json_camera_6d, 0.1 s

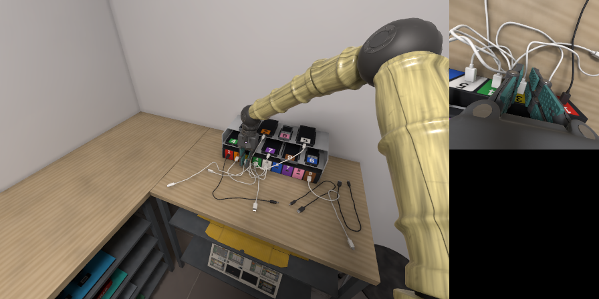R 98 55 914, -5 84 54, -92 -25 31, 15. Base. Head 1 38. Camera 649, 0 -79 -61
{"arm": {"position": [0.098, 0.055, 0.914], "rotation": [-0.398, 0.478, -0.783, -0.916, -0.250, 0.313], "gripper": 0.015}, "base": [0.000, 0.000, 0.000], "head": [0.018, 0.657]}

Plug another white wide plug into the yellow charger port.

{"arm": {"position": [0.098, 0.056, 0.914], "rotation": [-0.398, 0.484, -0.779, -0.916, -0.250, 0.313], "gripper": 0.000}, "base": [0.000, 0.000, 0.000], "head": [0.018, 0.657]}
